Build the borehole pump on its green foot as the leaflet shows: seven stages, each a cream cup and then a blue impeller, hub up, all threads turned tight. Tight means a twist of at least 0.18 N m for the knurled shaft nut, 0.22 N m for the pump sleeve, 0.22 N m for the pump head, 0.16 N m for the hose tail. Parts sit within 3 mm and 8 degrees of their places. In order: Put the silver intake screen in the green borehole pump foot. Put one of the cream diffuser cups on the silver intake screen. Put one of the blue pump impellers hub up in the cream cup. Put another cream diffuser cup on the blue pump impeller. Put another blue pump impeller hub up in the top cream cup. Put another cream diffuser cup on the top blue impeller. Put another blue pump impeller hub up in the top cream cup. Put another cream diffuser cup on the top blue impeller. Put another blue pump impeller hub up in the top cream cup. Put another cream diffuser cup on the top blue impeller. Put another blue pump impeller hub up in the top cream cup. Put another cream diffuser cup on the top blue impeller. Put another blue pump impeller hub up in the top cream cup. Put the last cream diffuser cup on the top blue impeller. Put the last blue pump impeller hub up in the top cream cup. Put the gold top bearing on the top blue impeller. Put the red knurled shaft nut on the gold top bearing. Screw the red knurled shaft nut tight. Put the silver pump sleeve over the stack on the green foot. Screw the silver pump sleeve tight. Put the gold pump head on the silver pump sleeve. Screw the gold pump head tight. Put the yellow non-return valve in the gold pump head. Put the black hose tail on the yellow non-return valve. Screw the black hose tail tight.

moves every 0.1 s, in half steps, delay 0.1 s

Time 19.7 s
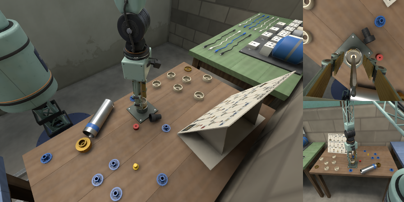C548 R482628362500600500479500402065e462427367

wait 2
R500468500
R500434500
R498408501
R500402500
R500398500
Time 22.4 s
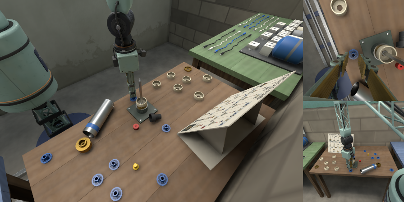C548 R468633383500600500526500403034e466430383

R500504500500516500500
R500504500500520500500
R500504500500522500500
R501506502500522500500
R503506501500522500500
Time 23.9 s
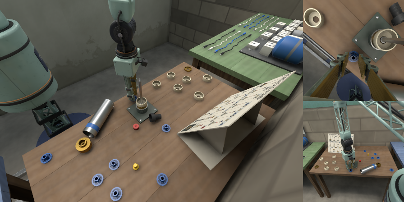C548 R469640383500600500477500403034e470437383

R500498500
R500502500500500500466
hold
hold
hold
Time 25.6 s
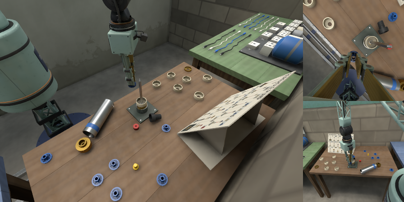C548 R470609380501600500490500401015e452411383

R523406467501478502500
R525412463501478502500
R530416456498478501500
R534428449498478501500
R534472449498480501500
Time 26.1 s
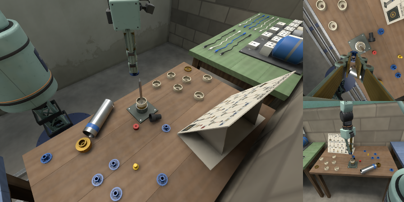C548 R477585370501600500511500401015e434392378

R529514454498484501500
R521522472498490501500
hold
R499498498
hold
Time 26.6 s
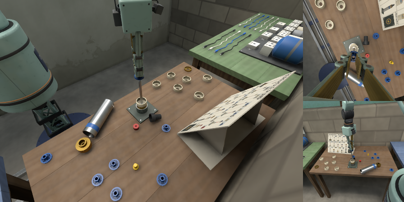C548 R482585363499600500521500402015e434393372

hold
hold
R500520500
R500538500
R501540502
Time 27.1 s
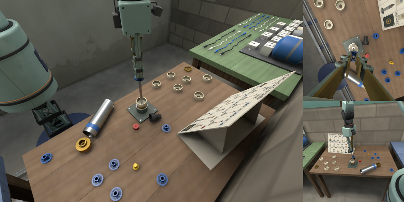C548 R482589362499600500521500402015e437396372

R500530500
R500532500
R500546500
R498554501
R500560500
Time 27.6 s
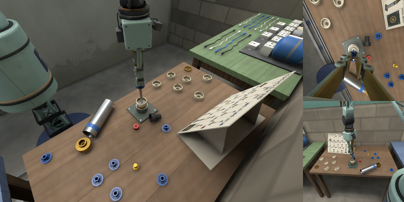C548 R482600362500600500521500402015e445404370

R497564499
R498566501
R500562500
R499564503
R501500497500500500500
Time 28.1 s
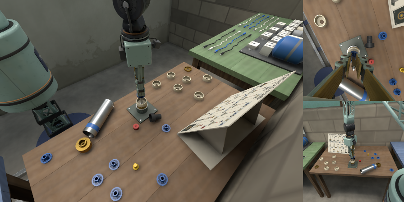C548 R482612362501600502520502402015e452414367

hold
hold
hold
hold
R500490500
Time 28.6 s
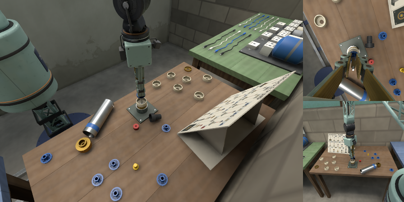C548 R482612362500600501520501402015e453414368

R499482498
R499486498
R499494498498500501500
hold
hold
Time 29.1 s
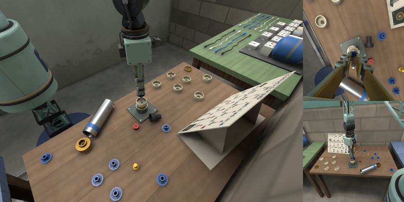C548 R482610362500600500520500402015e451412369

R499502498
R499508498
R499524498
R499538498
R499546498
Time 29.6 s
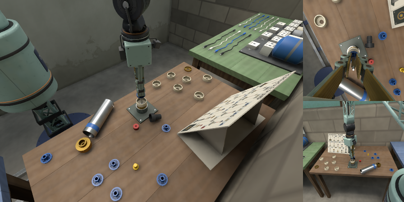C548 R482614362500600500520500402015e452414368

R499544498
R501542497498500497500
R503500496498500501500
hold
R501498497497500502500
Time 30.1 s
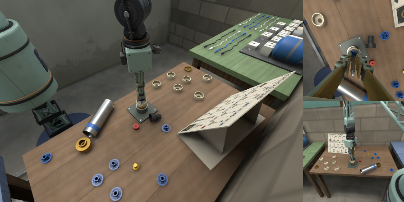C548 R482617362500600500520501402016e456418367

hold
hold
R501490497
R502484499
hold
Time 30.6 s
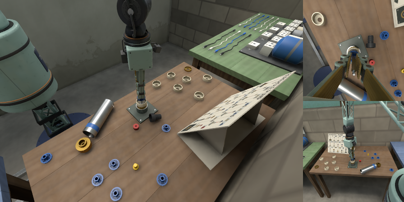C548 R482616362498600499520500402016e455417369

R501492497
hold
hold
R503502498499502498500
R504508500
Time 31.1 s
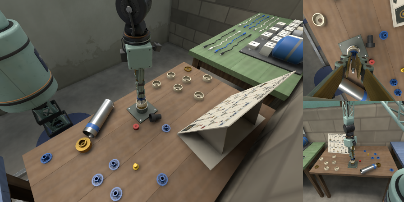C548 R482615362499600500520500402015e454416368

R504522500
R504536500
R503536498
R503524498
R504518500
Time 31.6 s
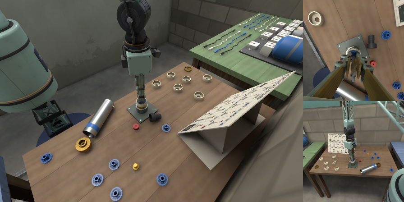C548 R482622362499600500520500402015e458421368

R504516500
R503512498
hold
hold
hold
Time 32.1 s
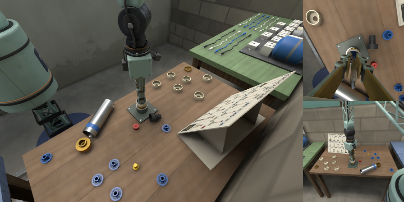C548 R482625362499600500519500402015e460424367

R504498500499500498514
hold
hold
hold
hold
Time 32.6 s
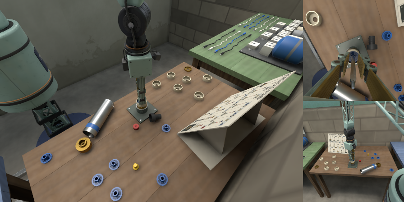C548 R482624362500600500520500402029e460424367

hold
R500468500
R500434500
R498406501
R500402500
R500396500
